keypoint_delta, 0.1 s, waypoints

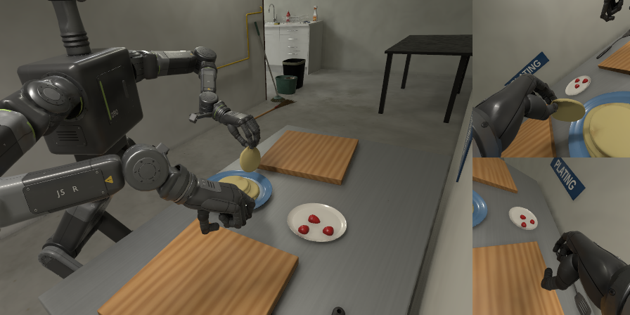R -45 404 456, 14 99 3, 97 -14 22, 25, tips 16 19 106, 16 74 107, 6 44 74, -10 40 66, -21 39 60. L 10 423 866, 41 84 -36, -63 55 55, 2, tips 15 -40 124, 21 -56 125, 4 -58 124, -13 -53 122, -27 -55 110. Base. Camera 579, -4 47 88, 100 8 0

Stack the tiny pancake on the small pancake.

R500499500504500501495502500t500501500i500499500m501500500r500500500l500500499 L472502427474504487463510486t500499500i500501500m500500500r500499500l500500500 B500499501
